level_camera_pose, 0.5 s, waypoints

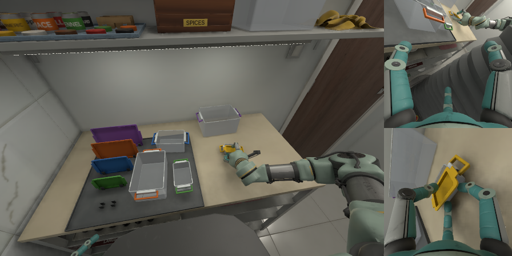R 222 607 479, 3 54 84, -4 84 -53, 44, tips 0 -30 146, 26 15 146, -26 15 147. L -242 526 37, 69 32 64, 44 -90 -2, 142, tips 0 82 147, 71 -41 147, -71 -41 147. Base. Camera 638, 0 67 74, 100 0 0
R556652370503554584496584447044t500500500i500500500m500500500 L440631259569532564544410498142t500500500i500500500m500500500 B500500500

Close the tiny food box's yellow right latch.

R555649362503554584498584446045
